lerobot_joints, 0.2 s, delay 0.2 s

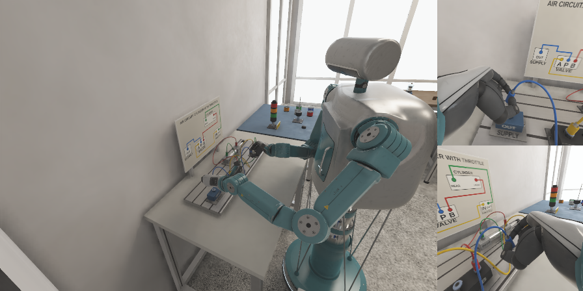R joints 13 2 -44 112 -61 -102 121, 456 -151 975, 76 -7 -64, 7 -98 18, 2, tips 18 34 106, 18 58 108, 7 45 62. L joints 43 32 -46 88 42 -33 63, 608 103 975, 20 -72 -67, -98 -16 -12, 2, tips 17 -34 107, 18 -58 108, 6 -45 62. Torso joints 372. Base. Camera 358 818 1589, 24 -84 -49, -97 -22 -9
{"right_j1.pos": 12.5, "right_j2.pos": 1.7, "right_j3.pos": -44.5, "right_j4.pos": 111.6, "right_j5.pos": -61.4, "right_j6.pos": -102.1, "right_j7.pos": 121.4, "right_grip.pos": 2, "right_thumb_x.pos": 18.2, "right_thumb_y.pos": 34.0, "right_thumb_z.pos": 106.2, "right_index_x.pos": 18.4, "right_index_y.pos": 57.7, "right_index_z.pos": 107.7, "right_middle_x.pos": 6.7, "right_middle_y.pos": 45.1, "right_middle_z.pos": 62.0, "left_j1.pos": 42.6, "left_j2.pos": 32.1, "left_j3.pos": -45.9, "left_j4.pos": 87.6, "left_j5.pos": 41.6, "left_j6.pos": -33.3, "left_j7.pos": 62.6, "left_grip.pos": 3, "left_thumb_x.pos": 17.5, "left_thumb_y.pos": -33.8, "left_thumb_z.pos": 106.5, "left_index_x.pos": 18.4, "left_index_y.pos": -57.6, "left_index_z.pos": 107.7, "left_middle_x.pos": 6.2, "left_middle_y.pos": -44.8, "left_middle_z.pos": 62.5, "t1.pos": 371.8, "forward.pos": 0.0, "left.pos": 0.0, "turn_left.pos": 0.0}

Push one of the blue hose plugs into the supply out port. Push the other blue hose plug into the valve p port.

{"right_j1.pos": 21.9, "right_j2.pos": -5.0, "right_j3.pos": -49.8, "right_j4.pos": 92.2, "right_j5.pos": -59.6, "right_j6.pos": -105.4, "right_j7.pos": 146.6, "right_grip.pos": 0, "right_thumb_x.pos": 19.2, "right_thumb_y.pos": 40.3, "right_thumb_z.pos": 103.0, "right_index_x.pos": 19.4, "right_index_y.pos": 51.6, "right_index_z.pos": 104.7, "right_middle_x.pos": 6.7, "right_middle_y.pos": 45.1, "right_middle_z.pos": 61.9, "left_j1.pos": 42.7, "left_j2.pos": 27.3, "left_j3.pos": -44.3, "left_j4.pos": 75.5, "left_j5.pos": 49.4, "left_j6.pos": -24.2, "left_j7.pos": 63.1, "left_grip.pos": 0, "left_thumb_x.pos": 17.9, "left_thumb_y.pos": -40.7, "left_thumb_z.pos": 102.4, "left_index_x.pos": 19.4, "left_index_y.pos": -51.4, "left_index_z.pos": 104.3, "left_middle_x.pos": 6.2, "left_middle_y.pos": -44.8, "left_middle_z.pos": 63.0, "t1.pos": 372.2, "forward.pos": -0.2, "left.pos": -0.1, "turn_left.pos": 0.0}
